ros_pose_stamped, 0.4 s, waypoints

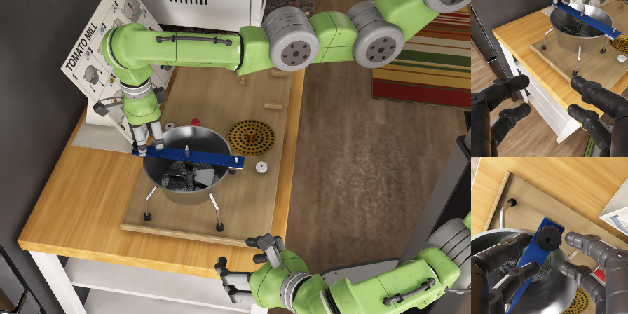R 675 -187 174, 0 1 -100, 20 -98 -1, 37, tips 19 -28 146, 18 25 147, -18 19 145, -18 -19 145. L 535 168 222, 38 -72 -58, -88 -47 0, 44, tips 18 30 146, 18 -30 146, -18 -30 146, -18 30 146. Base. Camera 629 595 1003, -12 -64 -76, -98 19 0
right_pose: {position: {x: 0.6755, y: -0.1872, z: 0.1744}, orientation: {x: -0.995, y: -0.100, z: 0.002, w: 0.003}}
right_gripper: {position: 0.0366}
right_thumb: {thumb_x: 0.0186, thumb_y: -0.0276, thumb_z: 0.1463}
right_index: {index_x: 0.0184, index_y: 0.0250, index_z: 0.1467}
right_middle: {middle_x: -0.0184, middle_y: 0.0190, middle_z: 0.1448}
right_ring: {ring_x: -0.0184, ring_y: -0.0191, ring_z: 0.1448}
left_pose: {position: {x: 0.5347, y: 0.1677, z: 0.2216}, orientation: {x: 0.760, y: -0.459, z: 0.396, w: 0.236}}
left_gripper: {position: 0.0444}
left_thumb: {thumb_x: 0.0184, thumb_y: 0.0303, thumb_z: 0.1462}
left_index: {index_x: 0.0184, index_y: -0.0301, index_z: 0.1465}
left_middle: {middle_x: -0.0184, middle_y: -0.0301, middle_z: 0.1465}
left_ring: {ring_x: -0.0184, ring_y: 0.0301, ring_z: 0.1465}
base: {forward: 0.0000, left: 0.0000, turn_left: 0.000}

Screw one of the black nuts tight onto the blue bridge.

right_pose: {position: {x: 0.6856, y: -0.1997, z: 0.1752}, orientation: {x: -0.850, y: -0.526, z: 0.004, w: 0.001}}
right_gripper: {position: 0.0364}
right_thumb: {thumb_x: 0.0186, thumb_y: -0.0266, thumb_z: 0.1460}
right_index: {index_x: 0.0184, index_y: 0.0252, index_z: 0.1467}
right_middle: {middle_x: -0.0184, middle_y: 0.0259, middle_z: 0.1466}
right_ring: {ring_x: -0.0184, ring_y: -0.0257, ring_z: 0.1463}
left_pose: {position: {x: 0.5351, y: 0.1676, z: 0.2214}, orientation: {x: 0.760, y: -0.459, z: 0.395, w: 0.236}}
left_gripper: {position: 0.0445}
left_thumb: {thumb_x: 0.0184, thumb_y: 0.0309, thumb_z: 0.1459}
left_index: {index_x: 0.0184, index_y: -0.0302, index_z: 0.1470}
left_middle: {middle_x: -0.0184, middle_y: -0.0302, middle_z: 0.1470}
left_ring: {ring_x: -0.0184, ring_y: 0.0302, ring_z: 0.1470}
base: {forward: -0.0002, left: 0.0000, turn_left: 0.000}
